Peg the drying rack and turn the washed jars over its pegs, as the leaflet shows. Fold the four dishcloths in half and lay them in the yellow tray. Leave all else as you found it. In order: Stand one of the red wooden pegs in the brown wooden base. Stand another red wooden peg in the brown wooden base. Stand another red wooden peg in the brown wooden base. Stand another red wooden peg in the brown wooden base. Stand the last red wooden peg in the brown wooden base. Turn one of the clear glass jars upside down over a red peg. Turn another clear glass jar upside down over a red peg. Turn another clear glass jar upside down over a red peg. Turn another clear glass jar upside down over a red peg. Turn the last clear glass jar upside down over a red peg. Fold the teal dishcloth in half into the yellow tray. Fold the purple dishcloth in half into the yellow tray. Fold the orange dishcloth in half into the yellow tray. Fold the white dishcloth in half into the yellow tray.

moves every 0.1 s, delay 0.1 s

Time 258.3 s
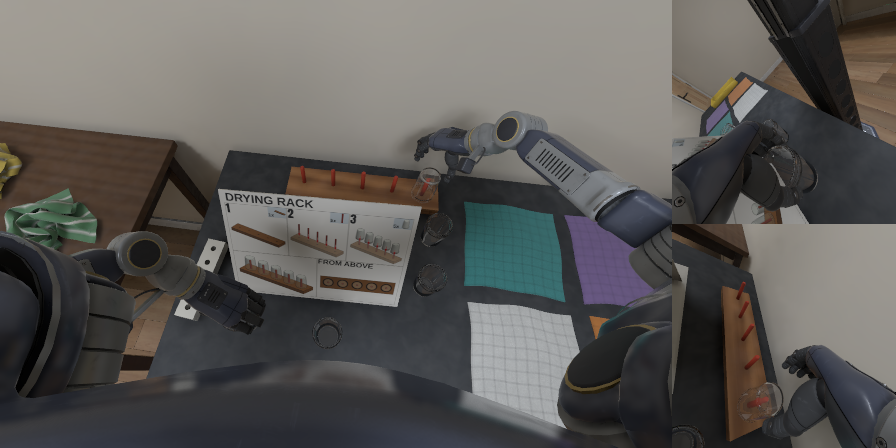C564 R560658367499600500432499573078t515501625i521593626m504593625r488594622l473595607e609587279 L448659274501600500410501543054t516489625i521421626m504419625r487425621l472415609e375570243 E506564

R498465497500500501500 L503466506495494500500
R497467496500501502500 L503477507491489500500t499479497l500501500
R498471495500503506500 L503482508489486499500
R499476494499505510500e507498490 L502482509489486499500
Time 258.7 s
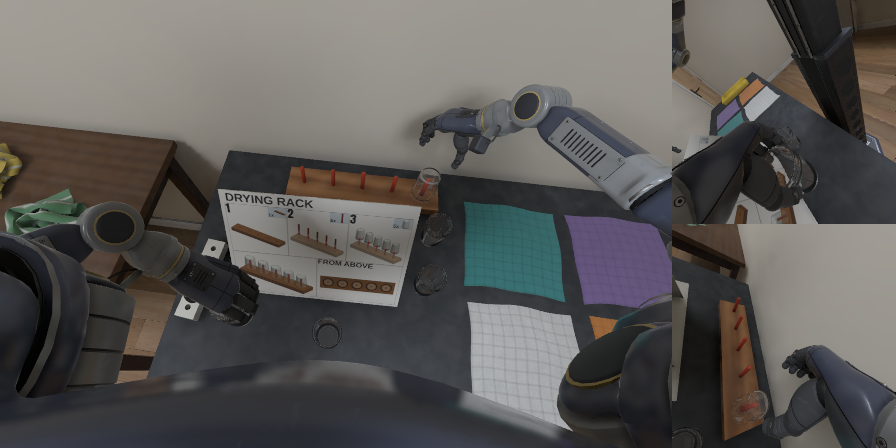C564 R559641366498600501433498574078t515501625i521593626m504593625r488594622l473595607e613579279 L449641276501600492406504534054t515489625i521421626m504419625r487425621l472416609e373562244 E506564

R498479493499505511500e506500489 L503482511489486500500
R498479493499505511500e505502489 L504482512489486500500
R497480492499506512500e505504487 L504482512490487500500
R497480492499506512500 L503482511490487500500
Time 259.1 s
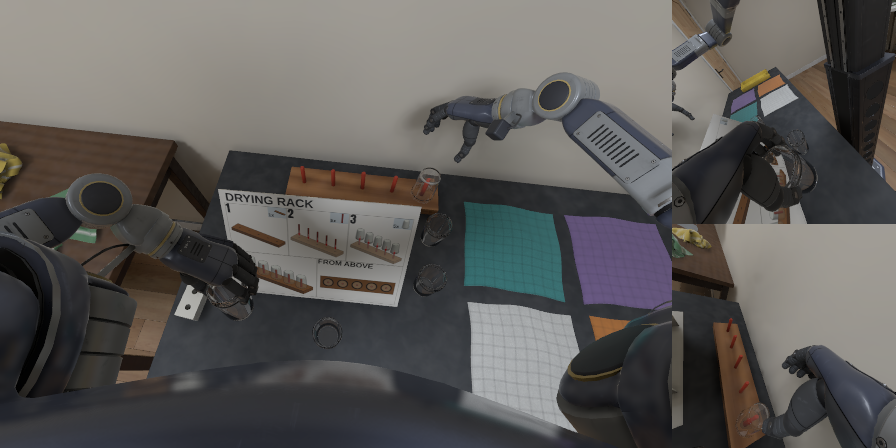C564 R558631363483598500439489579078t515501625i521593626m504593625r488594622l473595607e616578274 L451633281506597476401508511054t515489624i521421626m504419625r487425621l472417609e373561246 E506564

R496480492500505511500 L503483512489486500500
R496480491500505511500 L503483512489486499500e499493507
R496481490499506511500 L504483512490487499500e499491508
R496482490499506511500 L505483512490487500500
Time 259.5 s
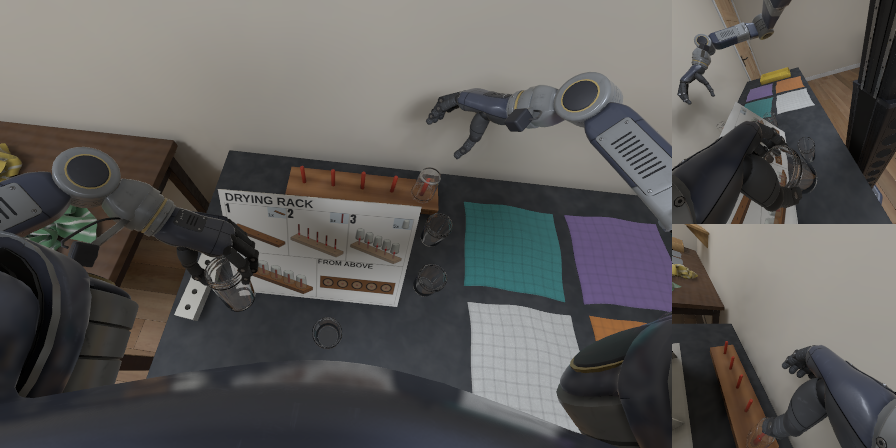C564 R556623360468595501448481583078t515501625i521593626m504593625r488594622l473595607e618581267 L452626285511592463401509492054t515489624i521421626m504419625r487425621l472417609e373558249 E506564

R495483490499505511500 L505484513489486500500
R495485490499505511500 L505485513489486500500
R494487489499505511500e501507485 L506486513490486499500
R494488489499505512500e500507485 L507486514490487499500
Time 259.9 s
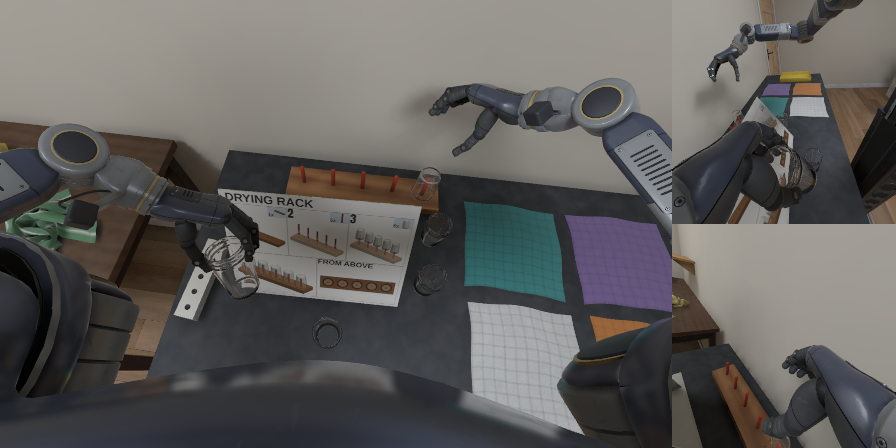C564 R553614356451587504461474588078t515501625i521593626m504593625r488594622l473595607e619584260 L455617291522584451406505467054t515489624i521421626m504419625r487425621l472417609e373555253 E506564

R495490490498504512500e498509488 L508487514490487498500
R496493491496503511500e497510491 L509488515491487496500
R497494492496503511500e497510493 L509489515492487493500
R496494492496503511500e497510493 L509490514493488490500
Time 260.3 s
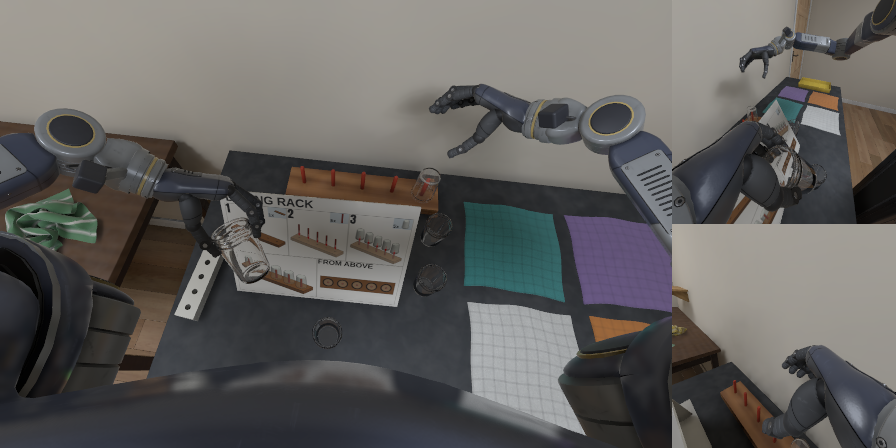C564 R550609352437577505472471591078t515501625i521593626m504593625r488594622l473595607e619588255 L459612298536575445415502448054t514489624i521421626m504419625r487425621l472417609e373554256 E506564

R496494492495503511500 L509491515493488489500
R496494492495503511500 L510492515493488490500e501521498
R495495491496503511500 L512493515494488490500e503529496
R495496491496502511500 L513494516494487490500
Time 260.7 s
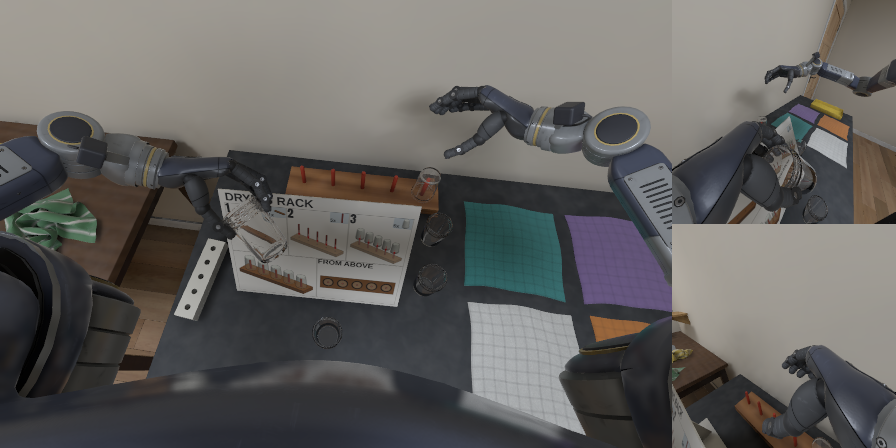C564 R548606349424565503481474595078t515501625i521593626m504593625r488594622l473595607e617592250 L464607306557562446427508432054t514489624i521421626m504419625r487425621l472417609e373561255 E506564

R496496491496502512500 L514495516493487490500e505527498
R496496491496503512500 L515495517493488489500t502479497i499511498r501503500l500501500e507531498
R495496491495503511500 L515495517494488489500e508529498
R495496491495503511500 L515495517494488490500e508527497
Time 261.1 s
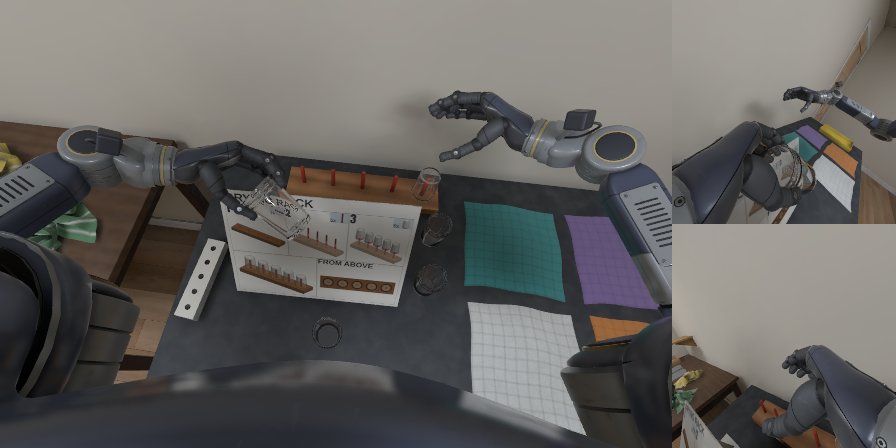C564 R546604346415553502488477597078t515501625i521593626m504593625r488594622l473595607e614597245 L470604313573548452441510420054t514489624i521422626m504419625r487425621l472417609e375574253 E506564

R495497491496503511500 L515495516493488490500e510529497
R495497490496503511500 L515494516493487490500
R495497490496503511500 L515494516494487490500
R495497490496502511500 L515495515494488490500
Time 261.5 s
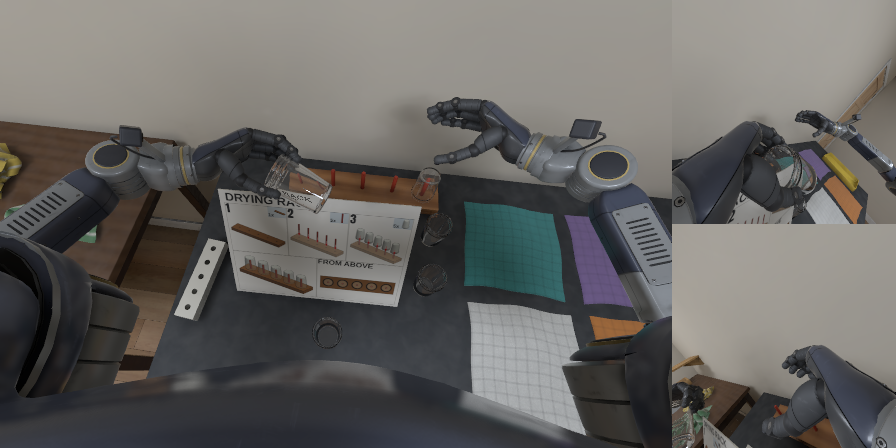C564 R543602342407536504497483599078t515501625i521593626m504593625r488594622l473595607e611602240 L478601322589528465461509409054t515489624i521421625m503419625r488425621l472418609e379586252 E506564

R494498490495502511500 L515496514493488490500
R494498491495503511500 L514496513493488489500
R494498490496503511500 L512497509494488489500
R494498490496503511500e489508487 L511498506494488491500
